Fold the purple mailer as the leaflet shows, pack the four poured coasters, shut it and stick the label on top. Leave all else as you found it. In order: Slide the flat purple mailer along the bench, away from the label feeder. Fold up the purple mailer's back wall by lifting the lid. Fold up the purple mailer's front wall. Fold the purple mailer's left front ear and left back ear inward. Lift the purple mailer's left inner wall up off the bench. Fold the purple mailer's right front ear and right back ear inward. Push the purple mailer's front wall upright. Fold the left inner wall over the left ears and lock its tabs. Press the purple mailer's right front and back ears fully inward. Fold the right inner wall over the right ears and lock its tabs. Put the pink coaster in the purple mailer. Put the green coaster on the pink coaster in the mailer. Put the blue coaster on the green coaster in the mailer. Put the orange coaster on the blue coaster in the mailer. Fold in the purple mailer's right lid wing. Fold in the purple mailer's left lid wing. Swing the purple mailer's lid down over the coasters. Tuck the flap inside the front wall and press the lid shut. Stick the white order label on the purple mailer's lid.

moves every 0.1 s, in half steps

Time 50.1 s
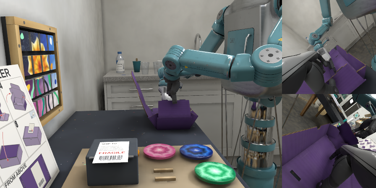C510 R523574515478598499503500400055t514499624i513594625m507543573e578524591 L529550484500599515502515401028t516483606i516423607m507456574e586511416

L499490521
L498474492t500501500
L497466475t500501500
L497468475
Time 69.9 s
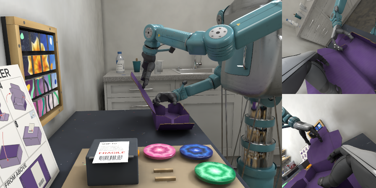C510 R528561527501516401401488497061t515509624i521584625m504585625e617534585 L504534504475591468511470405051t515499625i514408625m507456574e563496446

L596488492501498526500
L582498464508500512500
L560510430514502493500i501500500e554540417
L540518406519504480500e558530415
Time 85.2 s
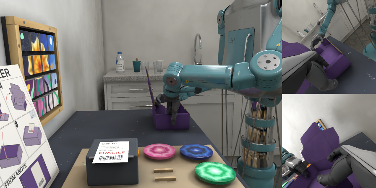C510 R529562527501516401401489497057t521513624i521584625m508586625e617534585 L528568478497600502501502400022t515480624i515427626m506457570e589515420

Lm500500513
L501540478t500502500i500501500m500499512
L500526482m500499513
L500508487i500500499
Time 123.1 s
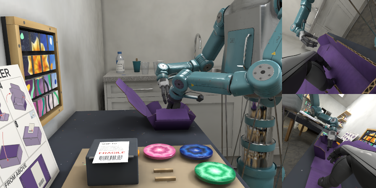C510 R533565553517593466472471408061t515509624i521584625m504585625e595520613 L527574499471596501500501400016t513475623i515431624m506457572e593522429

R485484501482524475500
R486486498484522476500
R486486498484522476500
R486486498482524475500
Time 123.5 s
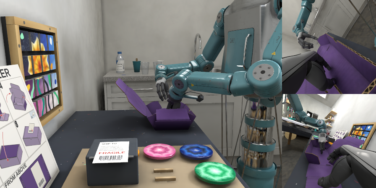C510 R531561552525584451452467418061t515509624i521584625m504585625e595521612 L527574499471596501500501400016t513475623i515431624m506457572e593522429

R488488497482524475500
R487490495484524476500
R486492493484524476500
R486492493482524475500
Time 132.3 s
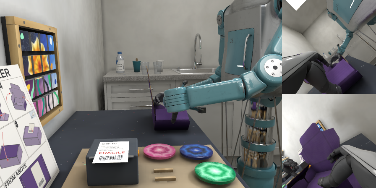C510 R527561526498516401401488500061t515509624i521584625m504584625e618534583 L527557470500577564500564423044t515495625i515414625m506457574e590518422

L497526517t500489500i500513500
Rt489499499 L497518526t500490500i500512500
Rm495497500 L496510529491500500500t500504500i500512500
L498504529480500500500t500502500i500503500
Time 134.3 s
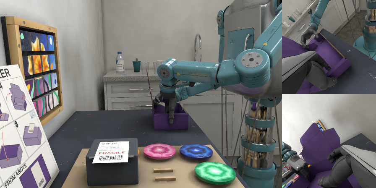C510 R527561526498516401401488500061t515509624i521584625m504585625e618534584 L527570480499597476500476403011t516474624i516440624m507455563e582514428

L497514499497500499500i500502501m500501504
Lt499498501i499494501m500501510
Li499491501
Li499491500
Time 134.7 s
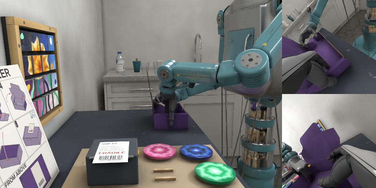C510 R527561526498516401401489500061t515509624i521584625m504585625e618534584 L527571480499597476500476403012t515472625i515434626m507456572e582514429

Lt500499500i499495500
Rm495496500 Lm500500501
L498502501
R498502501500500500500t489500499m495496501 Li500501500
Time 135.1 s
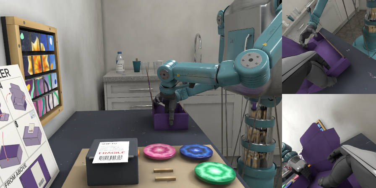C510 R527561526498516401401489500061t515508624i521584625m504585625e618534584 L527571480499597476500476403013t515472625i515431626m507456574e582514429

hold
Rt492500499 Li500502500
Rt497500499 Lt500499499i500502500
Rt499500499m499499499 Li500503500
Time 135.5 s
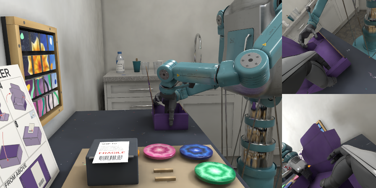C510 R527560526498517401401488500060t508509624i521584625m501583626e618534584 L527571480499597476500476403013t515472625i515432626m507456574e582514429

R500510500t500500499
R504518500497500495500t501500500m500500499 Li501503499
R510532502497500493500t502499500m499500500e494498507 L500500500i501503499
R512538503498500492500m499500500e494498511 Lt501498500i501503499
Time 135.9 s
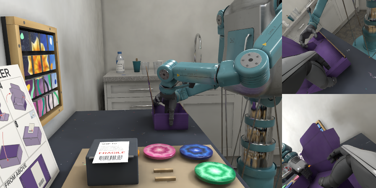C510 R527561526498515401401489500059t516510624i521584625m505584625e618534584 L527571480499597476500476403012t515472624i515434625m507456574e582514429

R510536502t499498500m498500500
R507532501499500494500t496498500 L499502498i500503500
Rt493497500m496498500
Rm495497501
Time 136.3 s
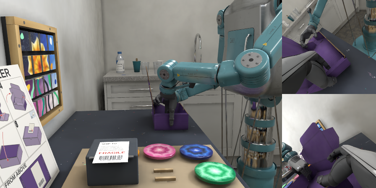C510 R528562526499515401401489499060t520511624i521584625m507586625e617534586 L527571480499597476500476403011t515472624i515434626m507456574e582514429

Rt490496500 Li500503499
hold
Rt489497499m494496500 L500500500
Rt488497499
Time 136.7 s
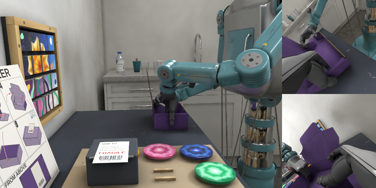C510 R528562526499515401401489499061t519510625i521584625m507586626e617534586 L527571480499597476500476403011t515472624i515435625m507456574e582514429

Rm494495500
Rt488497498
Rt488497498m493495499 Lt500498500i500502500
Rt487497498
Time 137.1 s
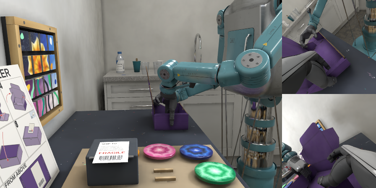C510 R527562526499515401401489499059t517510625i521584625m506584625e617534586 L527571480499597476500476403011t515472625i515435625m507456574e582514429

hold
Rt488496498m493497499 L497500499t501484495i502515495m500500499
Rm492497500 L496500497t503470488i505529488m500500497
L498500496t505459479i507536480
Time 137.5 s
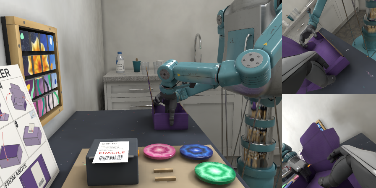C510 R527561526499516401401489499059t515510624i521584625m505584625e617534586 L527571479499597476500476403000t516465623i518447622m507456572e582514428

L498498501i505525485m500500497
Rt489495499 L499498498i505526485m500500497
Rm493497500 L498498496t505464480i505526485
Rt490495499 Lm500500497
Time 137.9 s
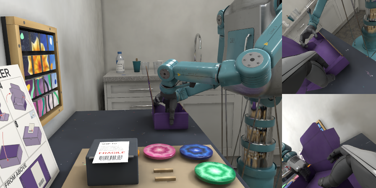C510 R527561527499516401401488499061t514508625i521584625m504584625e617534586 L527570479499597476499476403000t515464623i517446622m507455571e582514428

hold
L498500496
Lm500500497
Rt491498498
hold
Lt506465480m500500497
Rt491497499m493498500 Lt503481492i503515493m500500499
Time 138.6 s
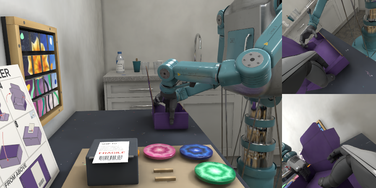C510 R527561527499516401401488499060t514509624i521584625m504584625e617534586 L527570479499597476499476403000t515463622i517446622m506453568e582514428

Rt492497499 Lt499500500i500501500m500500501
Rm492498499 Lt500501500i500499500m500501501
Rt492497499 Lt500501500i499499500
Lt500501499i500499499
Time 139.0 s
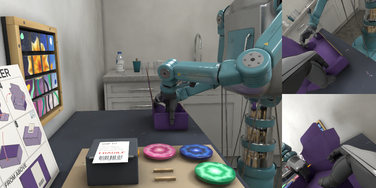C510 R528561526499516401401488499061t514509624i521584625m504585625e617534586 L527570478499597476499476403003t515466623i517443623m506454569e582514427

Lt500502500i500499500
Lt500512501i499489501m500501501
Lt500514502i499483502m500501502
Rt493497499 Lt500511501i499481501m500501502
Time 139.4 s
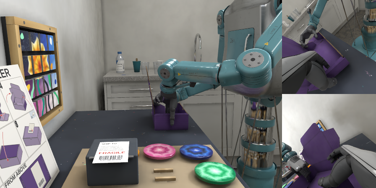C510 R528561526499516401401488499061t514509624i521584625m504585625e617534586 L527570478499597476499476403020t515477624i516429625m506454571e582514427

Rm493497500 Li499485501m500501503
Lt500501500i499490500m500502503
R506534499498502490500 Li500501500m499502504
L496504497i500506500m499502504
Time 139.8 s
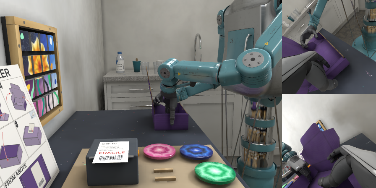C510 R528561526499515401401488499061t515509624i521584625m504585625e617534586 L527569478499597476499476403027t515480624i515419625m506456573e582514427

L496504497499500498500i500509500m500502505
Rm494497500
Li500505500
Rt493498499 Li500504500
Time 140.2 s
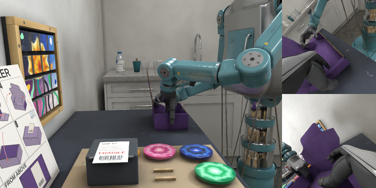C510 R528561526499515401401488499061t515509624i521584625m504585625e617534586 L527569479499597476499476403023t515480624i515426625m506458576e582514428

hold
L497504495
L497496495502500499500
L497488495
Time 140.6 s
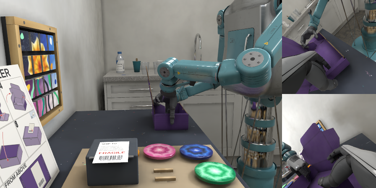C510 R528561526499515401401488499061t515509624i521584625m504585625e617534586 L527568478499597476499476403022t515479624i515426625m506458578e582514427

L497484495502500499500m500500499
L497486495504500500500i500503500m500499498
L497490493509500500500i501503500m500499497
L496492491511500499500m500500499
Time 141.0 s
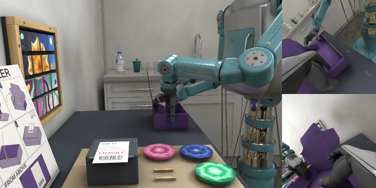C510 R528561526499515401401488499060t515509624i521584625m504585625e617534586 L527565477499598481499481402022t515479624i515427626m506457575e583513425

Rt493497499 L498494490508500498500m500500499
Rm494498500 L498496490506500499500
L497500488504500500500m500499499
L496502486504500498500
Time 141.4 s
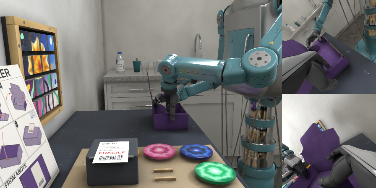C510 R528561526499515401401488499060t515509624i521584625m504585625e617534586 L527564475499599485499485401023t515479624i515425626m506457574e584513423

L498502486
L497502488502500499500
Li500507499
hold
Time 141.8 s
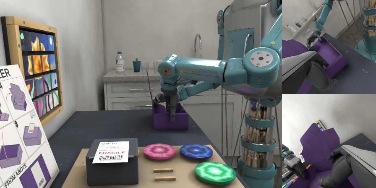C510 R528561526499515401401488499061t515509624i521584625m504585625e617534586 L527564474500599486499486401024t515479624i515424626m506456574e584513422

Rm493497500 Li500508498
Li500509498
hold
hold
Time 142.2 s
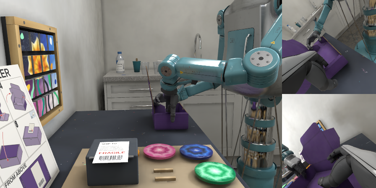C510 R528561526499515401401488499061t515509624i521584625m504585626e617534586 L527564474500599486499486401023t515479624i515426625m506456574e584513422

Li501508499
hold
L497504495498498501500
L497504493496498500500i501508499
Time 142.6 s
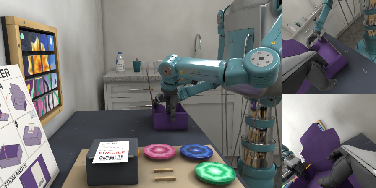C510 R528561526499515401401488499061t515509624i521584625m504585626e617534586 L527565474500599486499486401023t515479624i515426625m506456574e585513422

L497506493496500500500
L497510493496500500500i501509499
Rt492497499 L497512495494500501500
Rm493497499 L497512495493500499500i501510499
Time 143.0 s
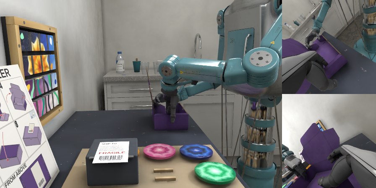C510 R528561526499515401401488499061t515509624i521584625m504585626e617534586 L527565474499599483499483401023t515479624i515426625m506456574e584513422

L497516493493500499500
L497520493493500499500
L498522490493500499500
L498526490492498497500m500500502
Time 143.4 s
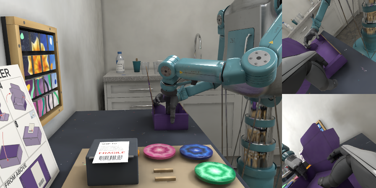C510 R528561526499515401401488499061t515509624i521584625m504585625e617534586 L527566474499598481499481402022t515479624i515428625m506457572e584513423

L497528488490498498500
L498532486490500498500
L498536486490500498500
L499540483489498496500
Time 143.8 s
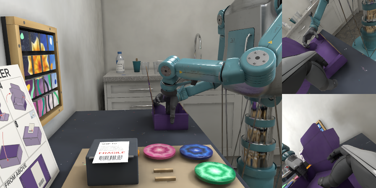C510 R528561526499515401401488499061t515509624i521584625m504585625e617534586 L527567475497597478499478402021t515479624i515430625m507458568e583513424

Rm493496500 L498540481i500505499m499498507
L500540480m499497509
Li500503499m499497510
Lm500497511
Li500502500m500496512
Lm500496513
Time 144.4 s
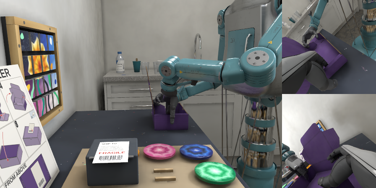C510 R528561527499515401401488499061t515509624i521584625m504586625e617534586 L527567475497597477499477403021t515479624i515429625m507457567e583513424

Rm493495500 Li500501500m499496513
R504532498t493496500 L499536483i501502500m499496514
R503528496m494495500 L499530487495498494500i501502500m499496514
L499522489497498495500m499497514
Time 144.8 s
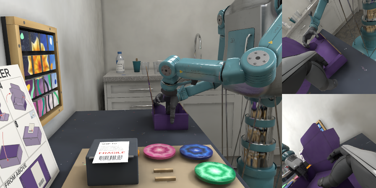C510 R528561526499515401401488499063t514507625i521584625m504585626e617534586 L527566474497597478499478403022t515479624i516427626m506457570e583513424

Rt494498499 L498518492499498494500i500502500m499497515
Rt494499499 L500512496499498494500m500496515
Rm494495499 L500508500500500496500m500496514
R504524500t494500499 L500504504502500495500i500504499
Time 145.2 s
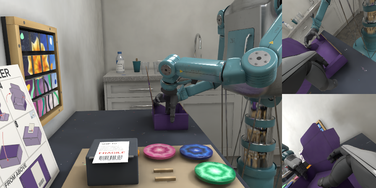C510 R528561526499515401401488499062t514507625i521584625m504584625e617534586 L527565474498598481499480402023t515479624i515426626m506457580e584513423

R504520500 L500502509503500496500m499496510
R504516500t495500499 L499498512503500496500i500504499m499496508
R504512500m494497500 L500496513505500497500m500497505
R504508500t498500499m495497500 L499498512i499499500m500497502
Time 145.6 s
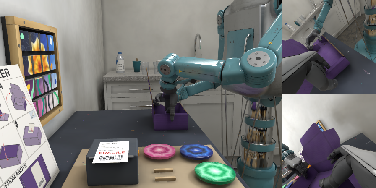C510 R528561526499515401401489500061t511508624i521584625m502584625e618534586 L527564476500599484499484401023t515479624i516429625m505454588e584513423

R503506501 Lm501500496
R503504501t500501500 Li499498500m500502492
R503500501t503501501 L500502500m500503492
R503500501t504501501m498498500 Li500498501m500502494
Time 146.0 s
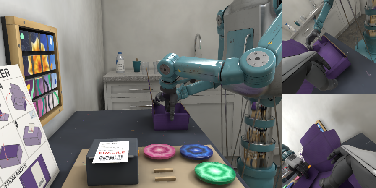C510 R528559526499515401400490500060t512509624i521584625m499583625e618534587 L527564477500599484499484401023t515479624i515427625m506456580e583513424

Li500499501
Rt502500500m500499500 Lm500501498
Rm501499500 Lm500501498
Rm501500500 Lm500501498
Rm501500500 Lm500500498
Rm501500500 Lm500500498
Rm501500500 L502504499i500501499
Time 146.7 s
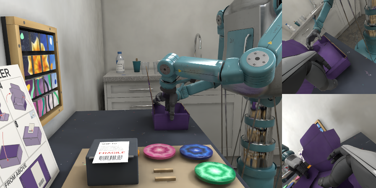C510 R528560526499515401400492500060t515509624i521584625m501584625e619534587 L527564477500599484499484401023t515479624i515426626m506457575e583513424

Rm501500500
Rm502500500 Li500501499
Rm502501500
Rm502501500 Li500501500
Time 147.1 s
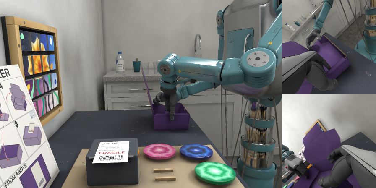C510 R528560526499515401400492500060t515509624i521584625m504584625e619534587 L527564477500599484499484401023t515479624i515426625m506457574e584513424

hold
hold
R500506500 L501500497496500500500t500505500i500496501
R500510500 L500500496494500501500t500511500i501489501
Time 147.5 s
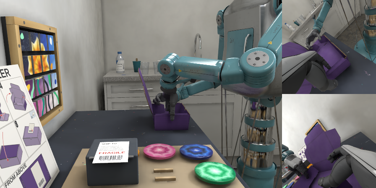C510 R528560526499515401400492500061t515509624i521584625m505585625e618534587 L527564476500598482499482402026t515482624i515424626m506457574e583513424

R500512500m499500500 L499500494491500500500t500515500i501483500
R500514500 L499500494491500500500i501484499
R500516500 L498500496489500501500i501489499
R500520500 L500500496489500501500
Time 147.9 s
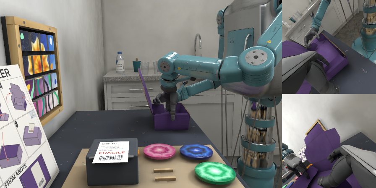C510 R528561526499515401400490500061t517509624i521584625m507585625e618534586 L527563475499597476499476403048t515495624i516406625m506457574e582512424

R500524500 L499500494491500500500i500498500
R502526499m497499500 L498500492491500500500i499501500
Rt495500500m495499500 L498502490491500500500i499504500
Rm494499500 L496502491488500499500i499506500
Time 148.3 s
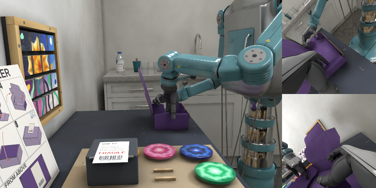C510 R528562526499515401401489500059t520510625i521584625m508585625e617534585 L527563473499595470499469405049t515495624i515404624m506457574e581511424

Rt493499499m493499500 L498502490488500499500i500507501
Rt492498499m493499500 L498502490491500500500i500507501
Rt491497499m492499500 L498502490i500508501
L498504490i500508501
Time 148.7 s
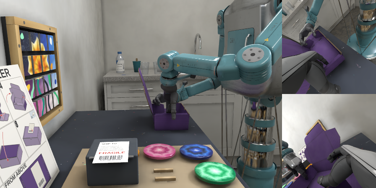C510 R528562526499515401401489500059t517511624i521584625m506584625e617534585 L527563471499594465499465406048t515495624i515408625m506457574e581511424

Rt491497499 L498504490i500509501
L498506490
Rt491497499m493500500 L497508493497500499500i500508500
Rt491497500m492500500 L497510493
